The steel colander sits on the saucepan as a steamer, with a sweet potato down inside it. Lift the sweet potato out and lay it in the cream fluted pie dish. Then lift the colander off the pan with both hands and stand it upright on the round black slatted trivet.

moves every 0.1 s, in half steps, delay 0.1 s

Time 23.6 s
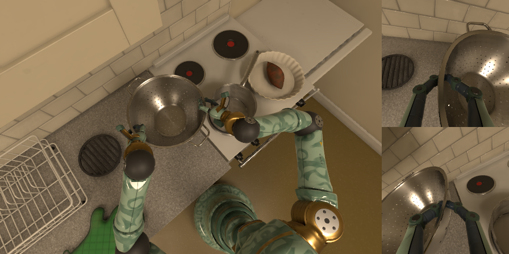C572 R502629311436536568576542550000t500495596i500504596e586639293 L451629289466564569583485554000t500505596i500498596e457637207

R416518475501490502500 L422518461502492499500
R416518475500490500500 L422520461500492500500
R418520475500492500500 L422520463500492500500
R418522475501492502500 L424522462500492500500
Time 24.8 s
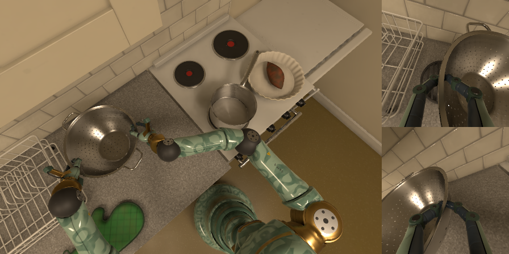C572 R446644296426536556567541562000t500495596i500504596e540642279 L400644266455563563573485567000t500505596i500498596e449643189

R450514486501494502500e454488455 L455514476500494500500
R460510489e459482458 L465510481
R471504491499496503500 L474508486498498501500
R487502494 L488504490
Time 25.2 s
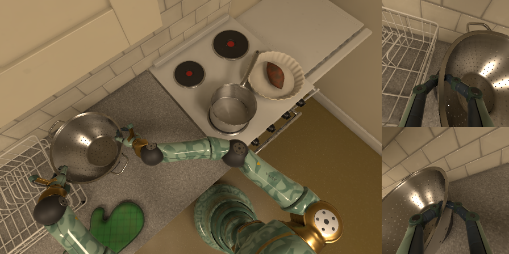C572 R433648293424536554565541564000t500495596i500504596e530640270 L388647261453563562570485569000t500505596i500498596e449642190

L500498496501498502500
hold
hold
R499510503 L497510503
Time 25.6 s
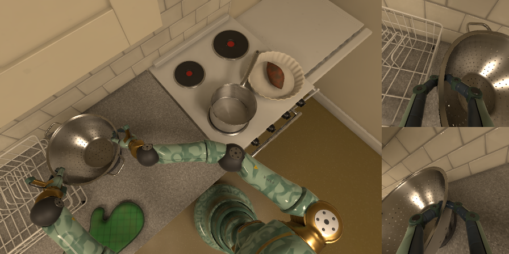C572 R431648293423536553564542565000t500495596i500504596e528640267 L386648260452563561570485570000t500505596i500498596e450641191

R492522507e481498477 L489522506
R490530508 L488530507
R492528507 L491532505
R497530503 L497530503
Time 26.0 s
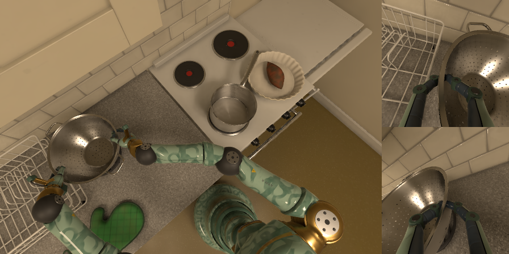C572 R428653294423536553564542565000t500495596i500504596e525640264 L384653262452563561570485570000t500505596i500498596e451641194

R503526501 L502524499500500500500
R506520500 L506520498
R508514499 L506514498
R508508497 L508506497
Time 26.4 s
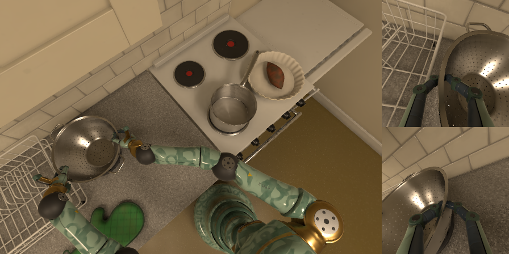C572 R427659295423536553564542565000t500495596i500504596e523643261 L382659263452563561570485570000t500505596i500498596e451643196

L507502495
hold
hold
R506502498499500498500t500514492i500482489 Lt500487493i500518488
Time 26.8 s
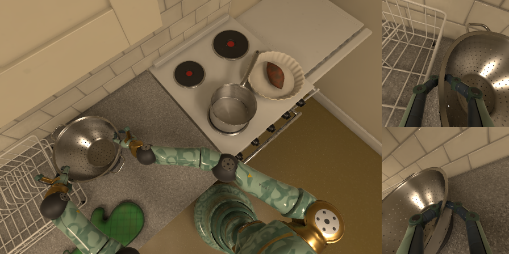C572 R427660295423536553564542565000t500495596i500504596e523643260 L382659263452563561570485570000t500505596i500498596e452643196

Rt500501500i500499500 Lt500501500i500501500
R506500498t500498500i500502500 Lt500502500i500498500
Rt500496500i500504500 Lt500503500i500496500
Rt500490499i500511500 Lt500509500i500488500
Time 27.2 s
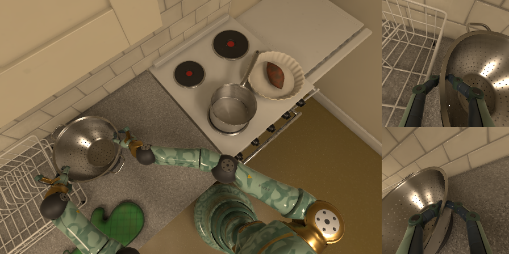C572 R427660295423537553564541564002t500493597i500505596e522643260 L382660262452563561570485570001t500508596i500497596e452643196

R508498497t500485500i500518500 Lt500512500i500486501
Rt500489500i500513500 L506496498t500508500i500484501
Lt500502500i500483502
Ri500502500 Li500483502
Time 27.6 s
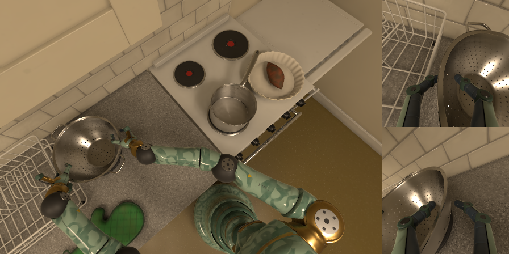C572 R427660295423537553564541565029t500480596i500519596e523643260 L382660263452563561570485570016t500519596i500492595e452643197

Li500484501
Li500484502
Li500484502
R505496496 Li500484502
L502500495i500484502
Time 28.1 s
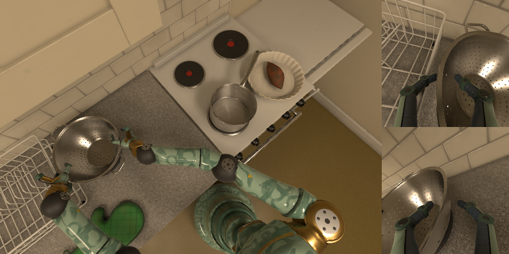C572 R427660295423537553564542565032t500478596i500521596e523643260 L383659263452563561570485570022t500518596i500485595e452643197

R506496498 Li500483502
R504496499
R504496499 L504500494i500484502
Li500484502
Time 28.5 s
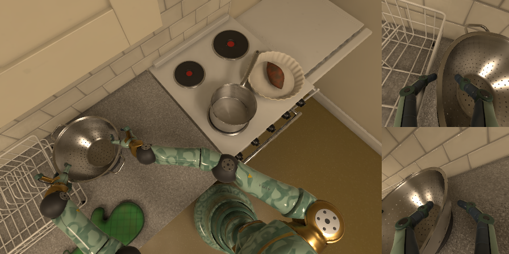C572 R427659295423537553564542565032t500478596i500521596e523643260 L382659263452563561570485570024t500518596i500483596e452642197

R506496498
hold
R509492497e508492510 L503496490
R517482494 L507486485
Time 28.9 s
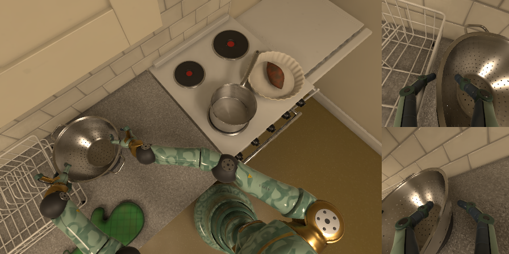C572 R427659295423537553564542565032t500478596i500521596e522643260 L383659263452563561570485570025t500518596i500482597e452642197

R528470494 L511474477
R539460490 L517460472
R549452488 L528450471i500506500
R559442487 L538442465i500512499e490502461
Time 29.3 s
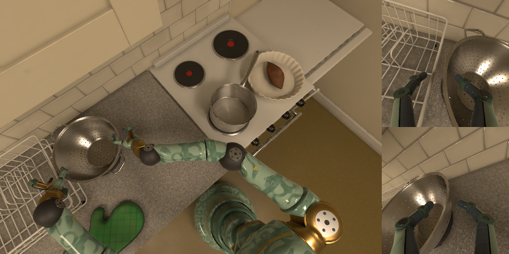C572 R432653293423537553564541565032t500478596i500521596e528639268 L384653258452563561569485570038t500518596i500469598e450643191

R565440485 L543438461i500512499
R565440485 L546440462
R558446485 L543446467
R550456486 L536454472
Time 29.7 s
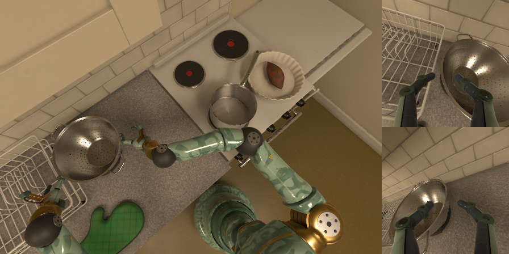C572 R444642291423536553564541565032t500478596i500521596e539633278 L391642251452563561570485570026t500518596i500481597e448643181

R535470491 L525468480
R518484496
L506496498
hold
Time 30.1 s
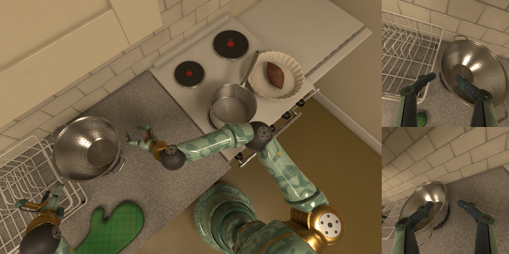C572 R451635289423536553564541565032t500478596i500521596e545629282 L396635247452563561570485570025t500518596i500482597e447641176

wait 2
R504500500 L504498500
R507500502 L507498502
R507500502
L505498502
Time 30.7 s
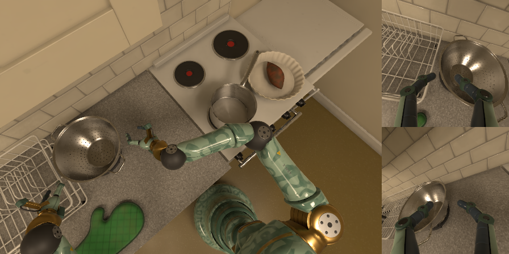C572 R451635289423537553564541565032t500478596i500521596e545629282 L397635247452563561570485570025t500518596i500482597e447641176

L504498500
hold
hold
hold
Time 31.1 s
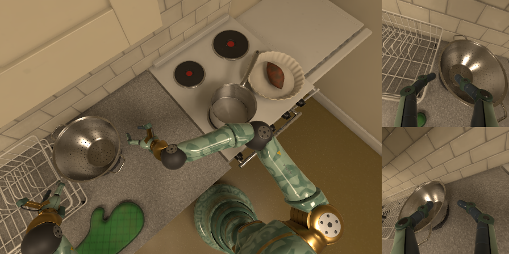C572 R451635289423537553564541565032t500478596i500521596e545629282 L397635248452563561570485570025t500518596i500482597e447641176

R504498500
hold
hold
hold
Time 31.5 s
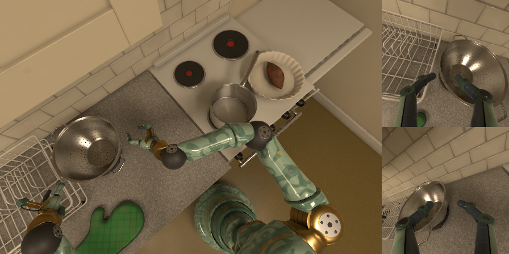C572 R451635289423537553564541565032t500478596i500521596e545629282 L397635248452563561570485570025t500518596i500482597e447641176

done
